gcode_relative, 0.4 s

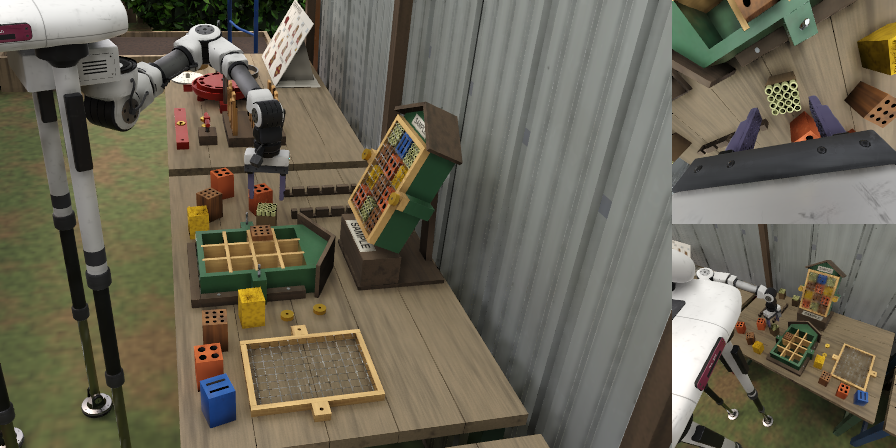R 560 -195 874, 0 0 -100, -84 55 0, 67. Base. Camera -198 -1605 1730, 49 71 -51, 84 -54 6

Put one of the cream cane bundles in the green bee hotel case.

G91 G1 X0.0 Y0.1 Z-29.7 A0.0 B0.0 C-0.5 S67.1
